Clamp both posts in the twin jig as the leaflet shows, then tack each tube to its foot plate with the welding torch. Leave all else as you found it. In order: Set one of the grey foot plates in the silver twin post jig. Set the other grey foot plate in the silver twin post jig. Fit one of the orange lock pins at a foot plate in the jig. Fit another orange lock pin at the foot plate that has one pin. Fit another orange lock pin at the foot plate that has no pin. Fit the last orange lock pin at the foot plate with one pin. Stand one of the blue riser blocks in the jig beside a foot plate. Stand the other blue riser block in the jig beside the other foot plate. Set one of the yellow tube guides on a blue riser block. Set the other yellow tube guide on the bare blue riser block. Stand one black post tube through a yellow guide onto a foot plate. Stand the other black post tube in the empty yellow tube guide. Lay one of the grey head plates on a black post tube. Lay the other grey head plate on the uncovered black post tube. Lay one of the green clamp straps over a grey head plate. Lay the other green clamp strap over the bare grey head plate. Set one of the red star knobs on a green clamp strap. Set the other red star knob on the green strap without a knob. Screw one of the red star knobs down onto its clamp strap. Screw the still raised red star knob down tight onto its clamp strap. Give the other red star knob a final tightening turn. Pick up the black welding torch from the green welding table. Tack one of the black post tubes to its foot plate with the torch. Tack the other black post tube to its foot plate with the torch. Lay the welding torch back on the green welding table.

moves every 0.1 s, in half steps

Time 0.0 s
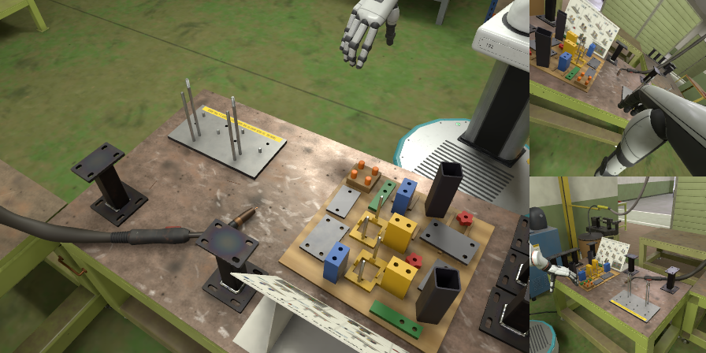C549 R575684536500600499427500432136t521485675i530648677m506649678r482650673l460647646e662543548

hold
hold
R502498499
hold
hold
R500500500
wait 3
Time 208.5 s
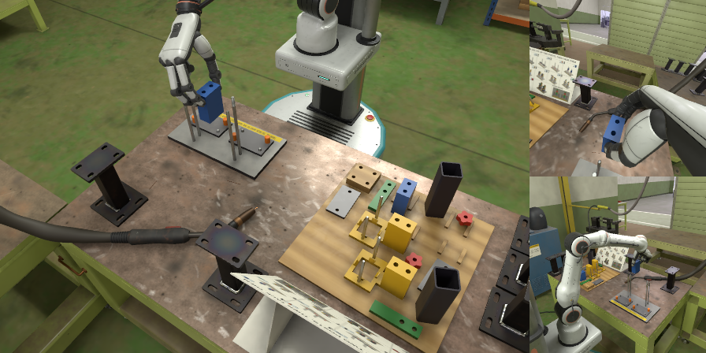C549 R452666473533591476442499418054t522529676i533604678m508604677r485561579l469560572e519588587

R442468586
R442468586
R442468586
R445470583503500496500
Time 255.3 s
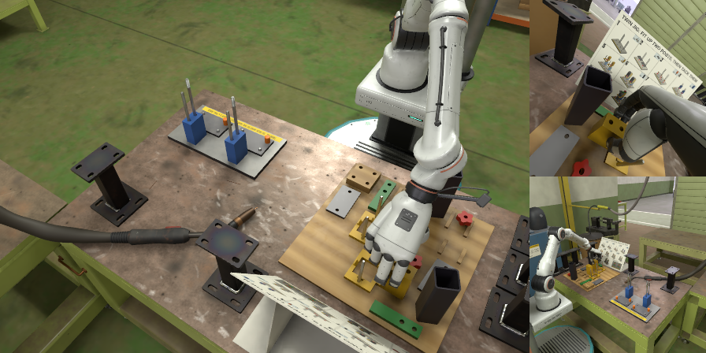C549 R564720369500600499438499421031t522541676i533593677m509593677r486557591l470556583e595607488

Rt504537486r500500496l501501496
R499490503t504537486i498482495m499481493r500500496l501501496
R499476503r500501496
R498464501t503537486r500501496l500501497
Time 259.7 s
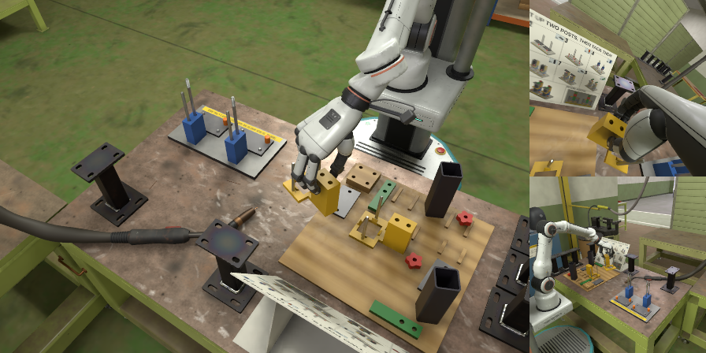C549 R523685411498600497411497455029t521542676i534592677m510593677r486561580l469560572e593589521

R439450581504534500500
R439450581504534500500
R439452581504534500500
R439452581503534501500
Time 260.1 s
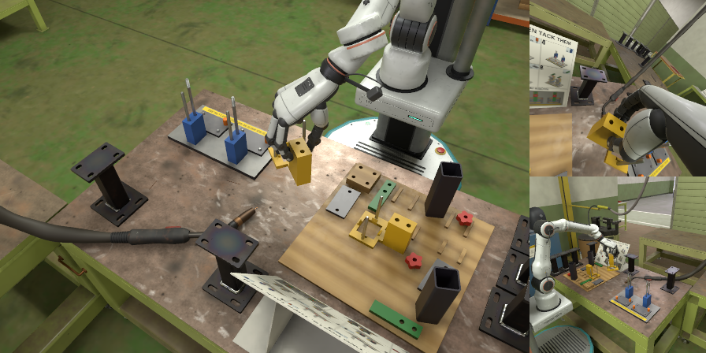C549 R509676428499600499402498478029t521542676i534592677m510593677r486561580l469560572e593588527

R439450581504534503500
R439450581504534503500
R441452580503534501500
R441452580503534501500
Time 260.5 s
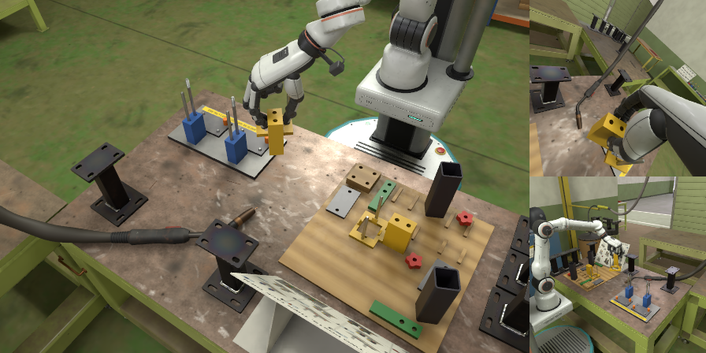C549 R497668443498600499400498500029t521542676i534592677m510593677r486561580l469560572e593587530

R439452581504534503500
R439452581504534503500t504536487
R439452581503534501500
R440454583504536500500
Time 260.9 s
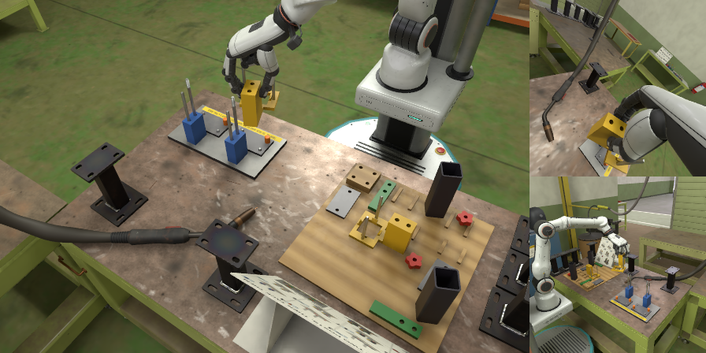C549 R482658463498600500404498529029t521542676i534592677m510593677r486561580l469560572e590588531

R439460585504536500500
R442470582502534499500
R448490572502528499500
R463514556502520499500
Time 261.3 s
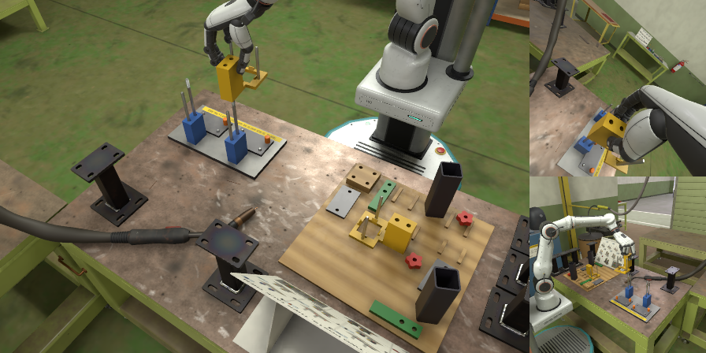C549 R470652480499600501414499551029t521542676i534592677m510593677r486562580l469560572e583589529

R480526532502512499500
R495524512
R502512499
R502502499
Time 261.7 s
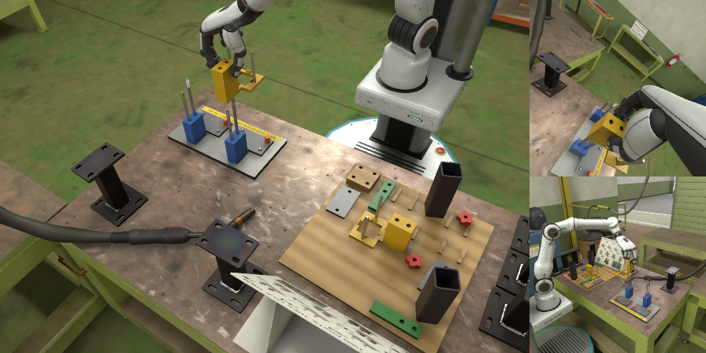C549 R467658483500600502417499555029t521542676i534592677m510593677r486562580l469560572e581590529

hold
Rm498479491
R503494501
hold
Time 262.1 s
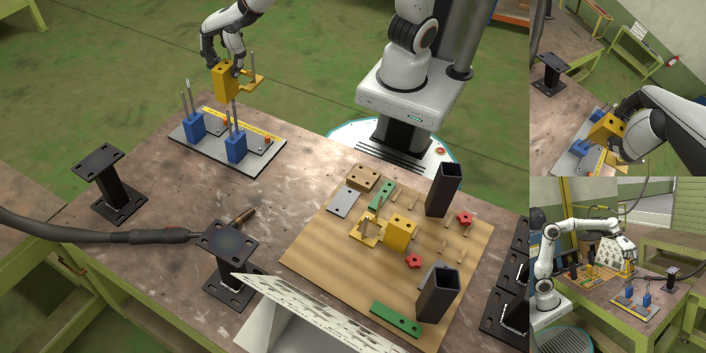C549 R467658483500600502417499555029t521542676i533592677m509593677r486562580l469560572e581590529

R504494500
hold
R505494502
hold
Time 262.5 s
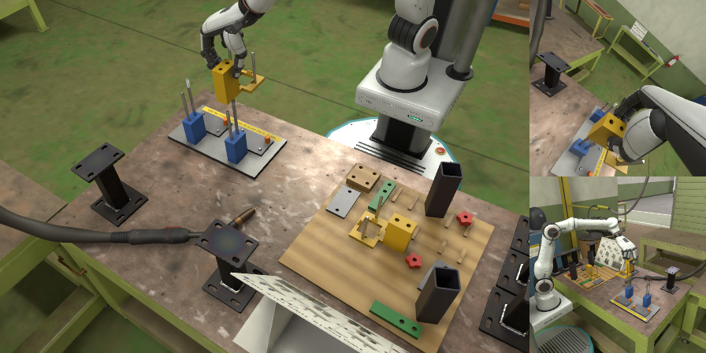C549 R467658483500600502417499555029t521542676i533592677m509593677r486562580l469560572e581590529

hold
hold
hold
hold
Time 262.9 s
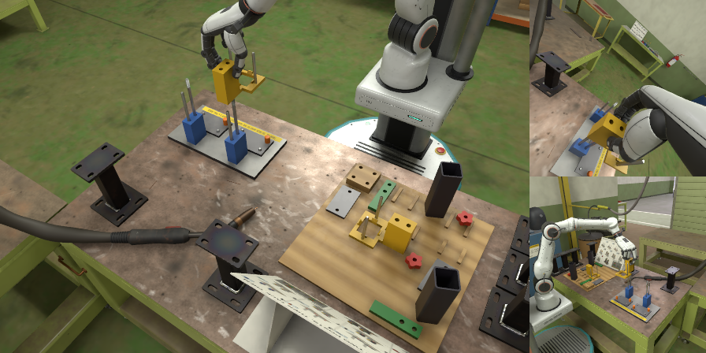C549 R467658483499600502417499555029t521542676i533592677m509593677r486562580l469560572e581590529

hold
hold
hold
hold
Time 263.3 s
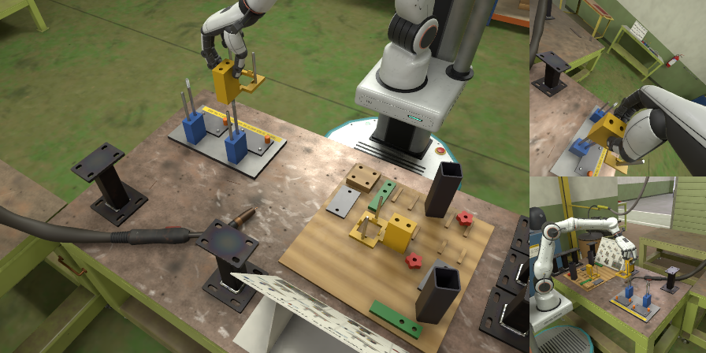C549 R467658483500600502417499555029t521542676i533592677m509593677r486562580l469560572e581590529

hold
hold
hold
hold
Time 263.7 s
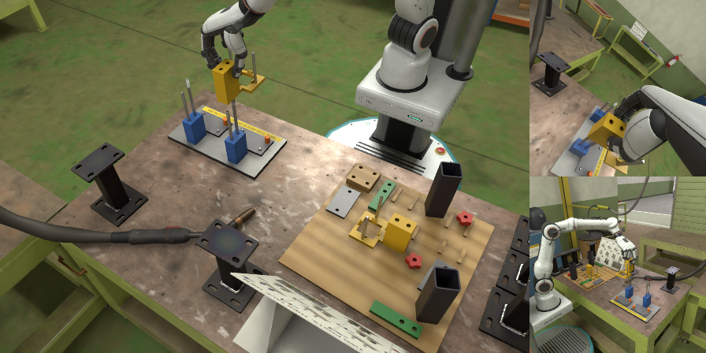C549 R467658483500600502417499555029t521542676i533592677m509593677r486562580l469560572e581590529

hold
hold
hold
hold
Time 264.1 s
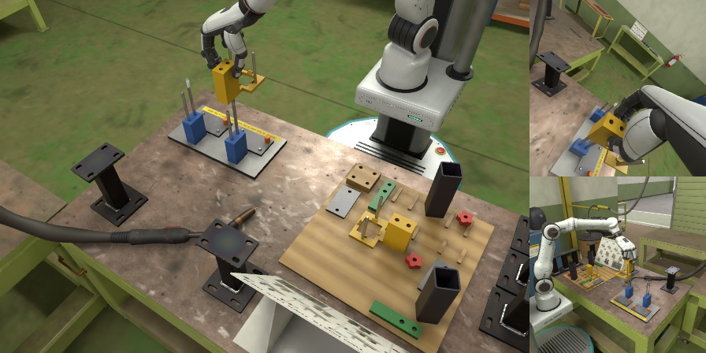C549 R467658483500600502417499555029t521542676i533592677m509593677r486562580l469560572e581590529

hold
hold
hold
hold
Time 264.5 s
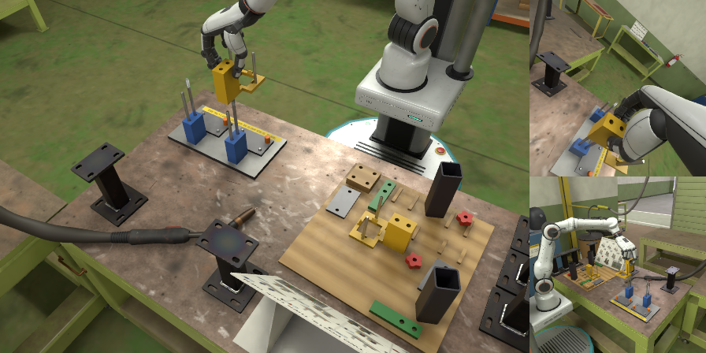C549 R467658483500600502417499555029t521542676i533592677m509593677r486562580l469560572e581590529

hold
hold
R504500503502504499500
R504506505502506499500
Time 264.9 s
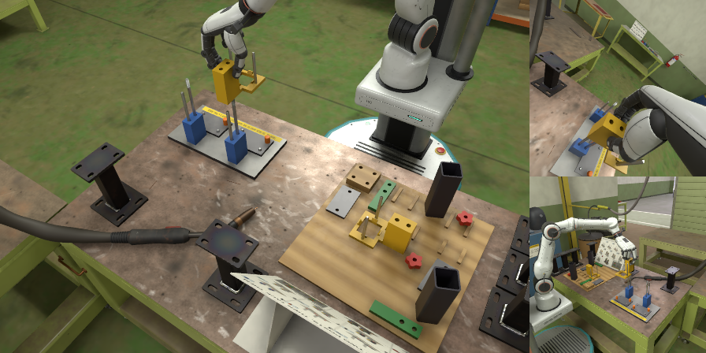C549 R468659483500600502417498556029t521542676i533592677m509593677r486562580l469560572e581590529

R504508503
R504506503
R503504501
R503502501
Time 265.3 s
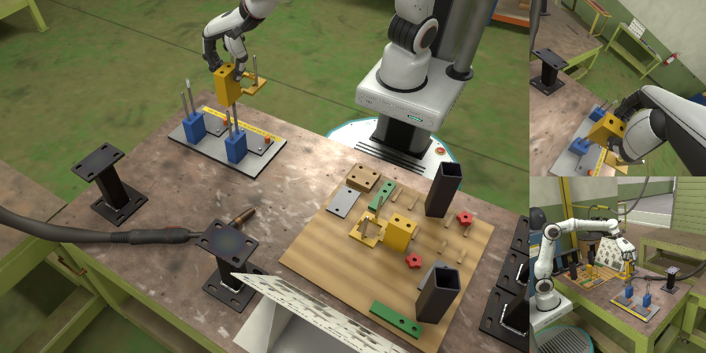C549 R468661484500600503418498557029t521542676i533592677m509593677r486562580l469560572e581590528

R503502501
R503502501
R503500501
Rm499479490
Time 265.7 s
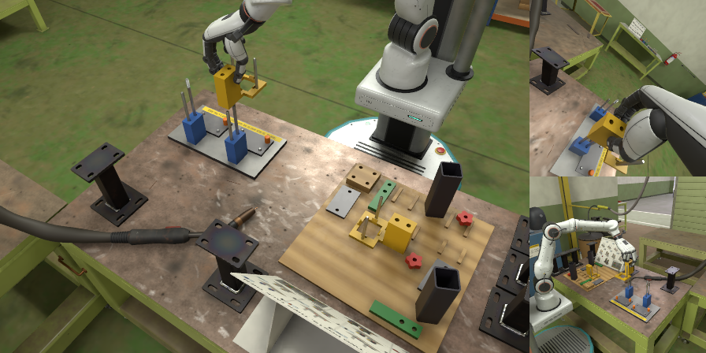C549 R468663484500600503418498557029t521542676i533592677m509593677r486562580l469560572e580590528

hold
hold
R501504502
R502514504
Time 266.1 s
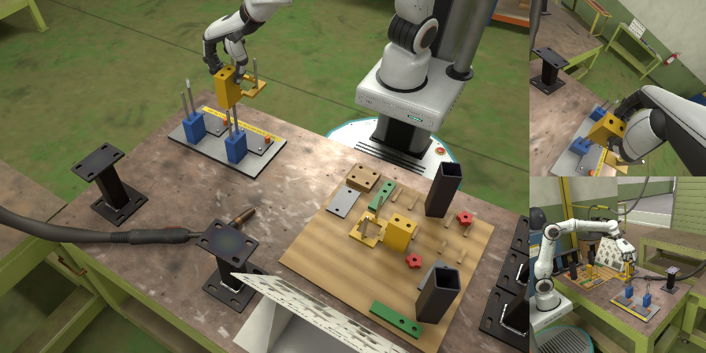C549 R468664484500600503418498557029t521542676i533592677m509592677r486562580l469560572e580590528

R504518503
R503516501
R503512501
R503510501
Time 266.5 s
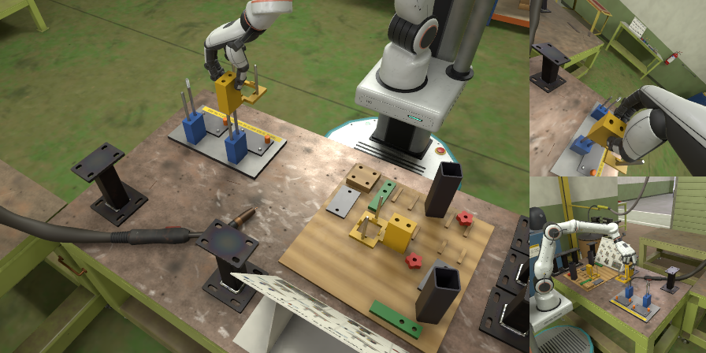C549 R468668484500600503418498557029t521542676i533592677m509592677r486562580l469560572e580590528

R503506501
R503506501
R503506501499500498500
hold
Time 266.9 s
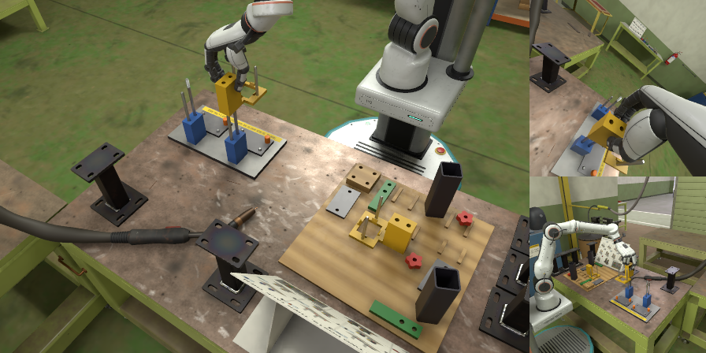C549 R468669483500600502418498557029t521542676i533592677m509592677r486562580l469560572e580590528

hold
R503500501
R500496500
R503496501500494500500
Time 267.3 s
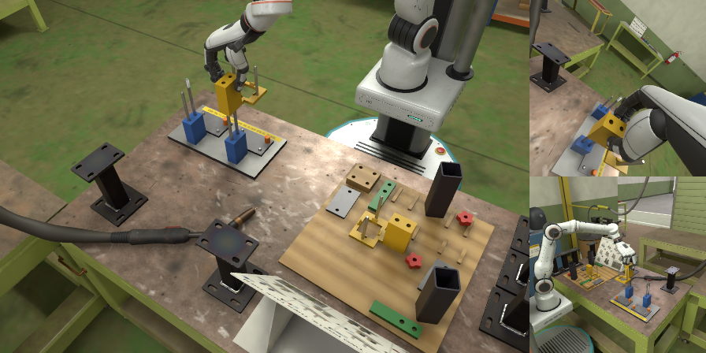C549 R468669483500600502418499557029t521542676i533592677m509592677r486562580l469560572e580591528

R503496501500488500500
R504496505500490500500
hold
R504496503500506500500
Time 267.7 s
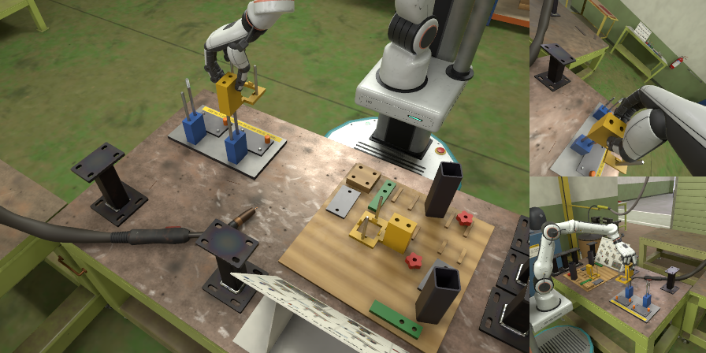C549 R468669484500600502415499552029t522541676i533592677m509592677r486562580l469560572e581590529

R504496503500514500500
R501496502500518500500t502535487
R501496502499518498500
R500496500501512497500
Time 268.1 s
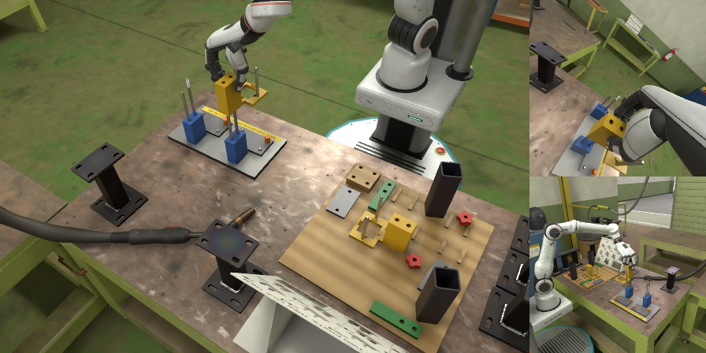C549 R468670484500600502421499562029t521541676i533592677m509592677r486562580l469560572e579591527

R499494498502504499500
R501494497500492500500
R502494499500484500500
R503494501500480500500
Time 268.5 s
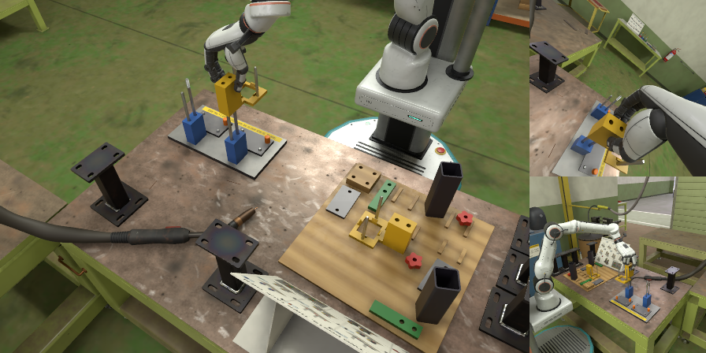C549 R468669483500600502420499560029t521541676i533592677m509592677r486562580l469560572e579591527

R503494501500480500500
R504492505500486500500
R506492504
R506494504498508501500
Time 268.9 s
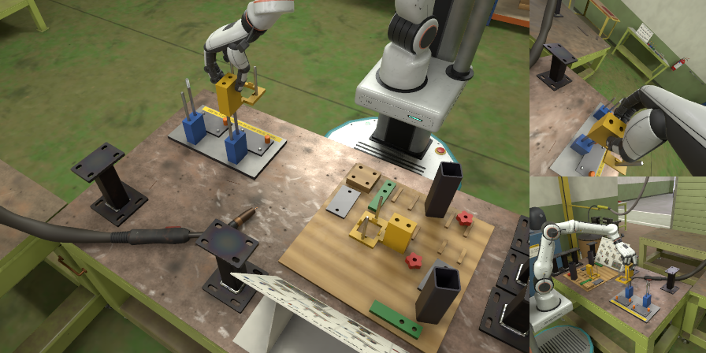C549 R468670484500600503414499550029t522541676i533592677m509592677r486562580l469560572e582590529

R504494505500518500500
R501496502
R500496500
R502498499500502500500
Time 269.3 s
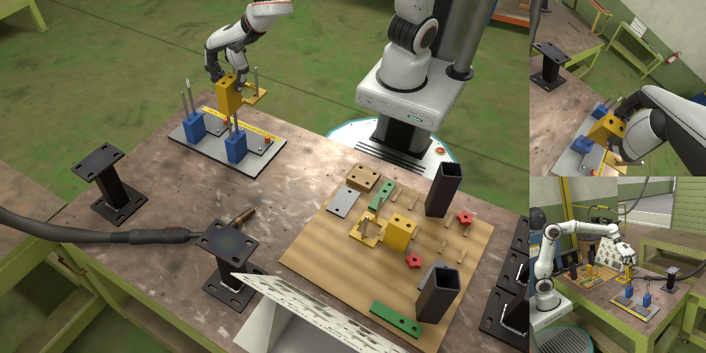C549 R468670484500600502418499557029t522541676i533592677m509592677r486562580l469560572e580590528

R503500501
hold
hold
hold
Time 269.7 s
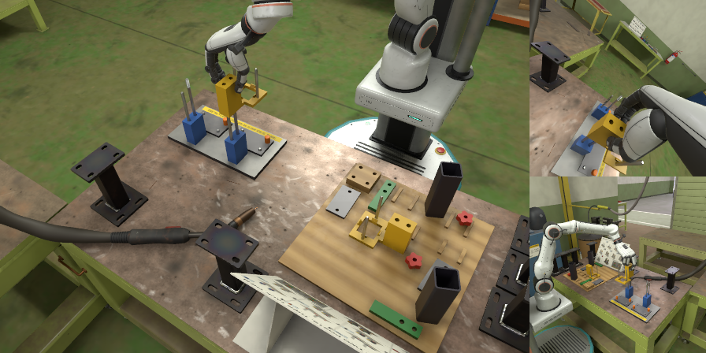C549 R468671484500600502418498558029t522541676i533592677m509592677r486562580l469560572e580590528

R503514501
R503538501
R503562501
R503574501
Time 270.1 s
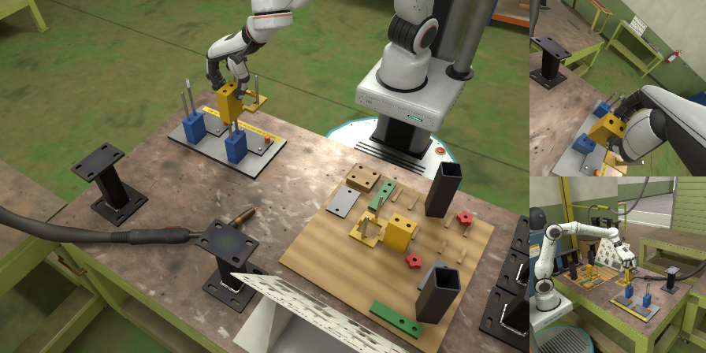C549 R468678484500600502418498558029t522541676i533592677m509592677r486562580l469560572e579591527

R503580501
R504574500
R505554502
R505534502
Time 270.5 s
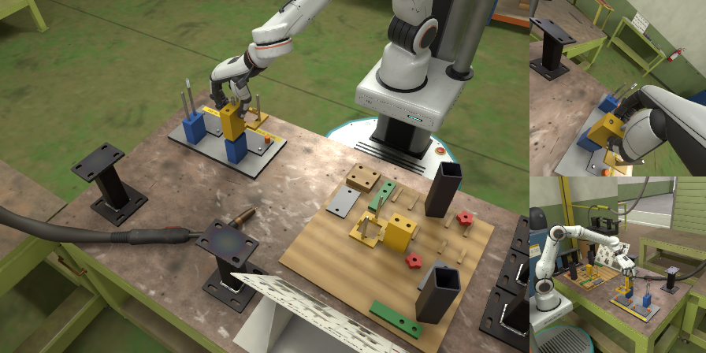C549 R468694484500600502418499558029t522542676i533592677m509592677r486562580l469560572e575593524

R504514500
hold
hold
R504500500t501528491i499486496m499483492
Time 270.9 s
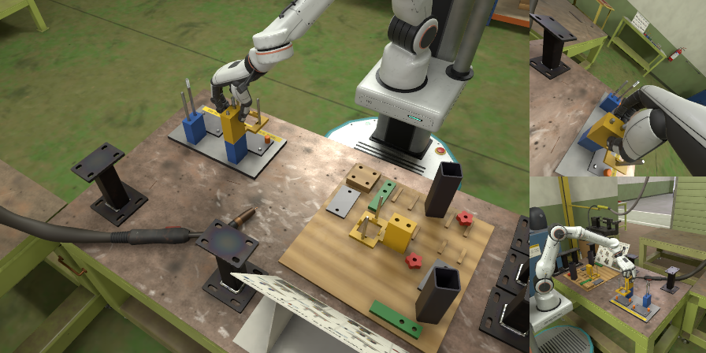C549 R468697484500600502418499558029t521542676i533592677m509592677r486562580l469560572e574593524

Rt500511498i500495499m499493498
Rt500499500i500501500m500501500
Rt500499500m500501500
Rt500498500i499501500m500501500
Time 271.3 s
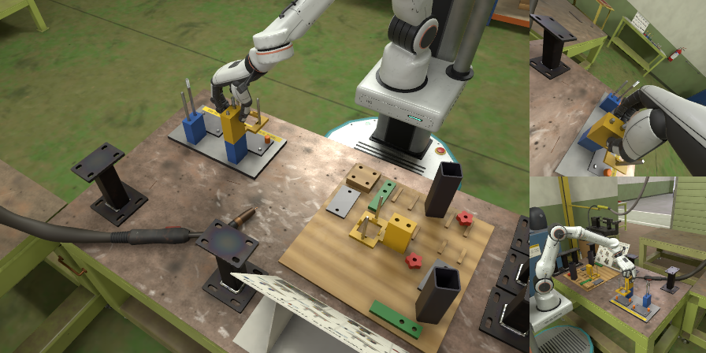C549 R468696484500600502418498558033t521540676i534595678m509595678r486562580l469560572e574593524

R503502501t500498500i500501500m500501500
Rt500494500i500505500m500504500r500499501l500499501
Rt500493500i500508500m500507500r500497504l501498505
Rr500495506l500498504
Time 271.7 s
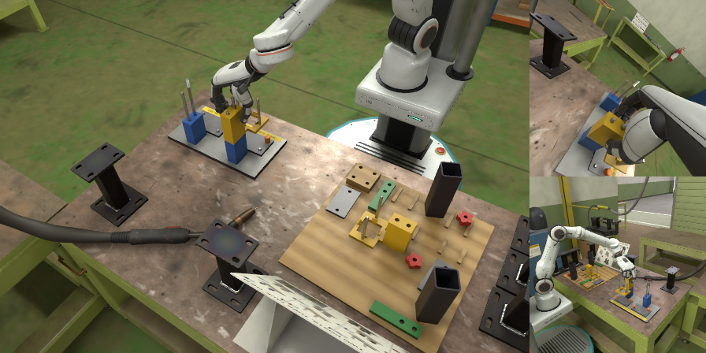C549 R468697484500600502418498558044t521534676i534600678m509599678r486560581l469558574e574593524

Ri500502500m500502500r500498508l501498508
Ri500499500l500499505
Rr500499505l500501504
Rr500500503l501500502
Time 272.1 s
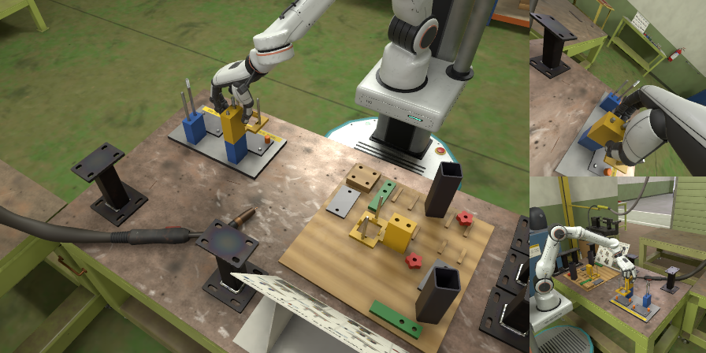C549 R468697484500600502418498558048t521532676i533602678m509601678r486557589l469557581e574593523

Rr500500503l501500502
Rr500500503
Rl500499502
hold
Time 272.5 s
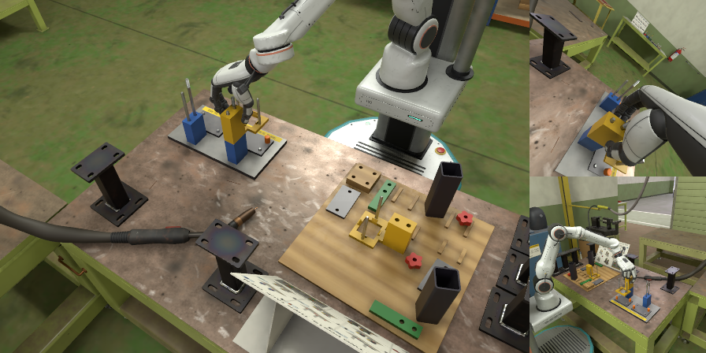C549 R468697484500600502418498558048t521532676i533601678m509601678r486557593l469557583e574593524

Rl501499501
hold
hold
hold
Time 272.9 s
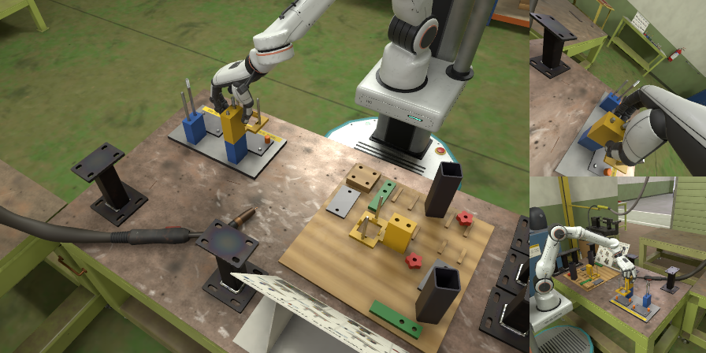C549 R468697484500600502418498558048t521532676i533601678m509601678r486557594l470556584e574593524

hold
hold
hold
hold
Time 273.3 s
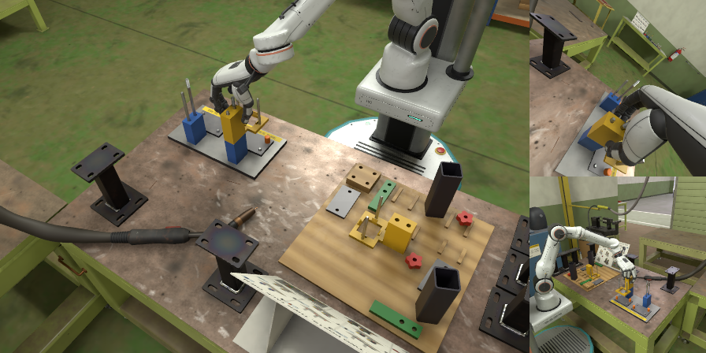C549 R468697484500600502418498558048t521532676i533601678m509601678r486557594l470556584e574593524

hold
hold
hold
hold
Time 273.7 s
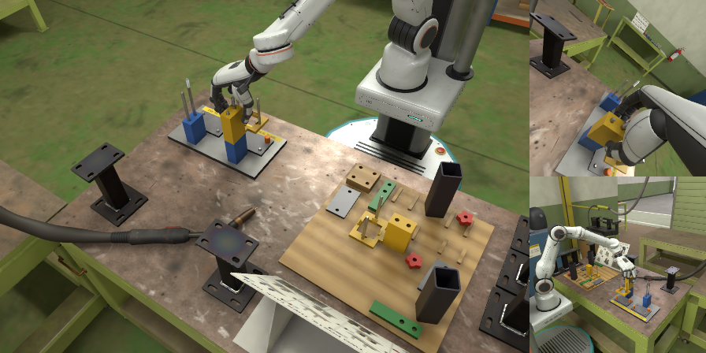C549 R468697484500600502418498558048t521532676i533601678m509601678r486557594l470556584e574593524

hold
hold
hold
hold
